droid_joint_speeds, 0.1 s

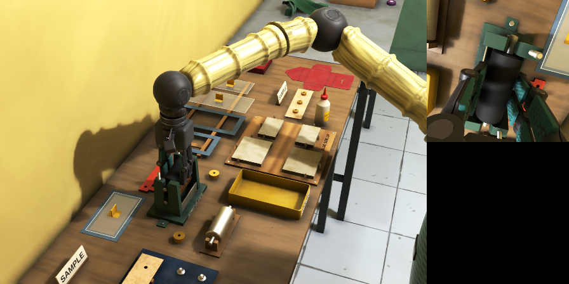R joints 113 25 75 90 111 86 -28, 780 0 100, 0 1 -100, 100 0 0, 39. Torso joints 441. Camera 311 946 931, 30 -76 -58, -93 -37 0

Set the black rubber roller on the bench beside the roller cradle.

[0.11, -0.02, 0.06, -0.09, 0.11, 0.14, -0.05, 0.73, 0.000]
